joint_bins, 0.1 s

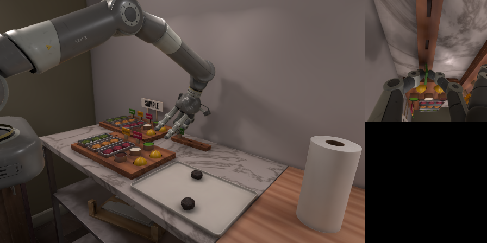R joints -5 58 -1 62 1 78 141, 737 150 59, -11 33 -94, -98 -19 5, 2, tips 0 -15 176, 30 124 157, 0 11 179, -30 125 157. Torso joints 693. Base. Camera 85 -621 392, 63 73 -28, 76 -65 3

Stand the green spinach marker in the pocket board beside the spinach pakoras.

128 128 128 128 128 128 128 0 128 136 124 128 126 130 128 116 121 128 125 131 128 128 128 128
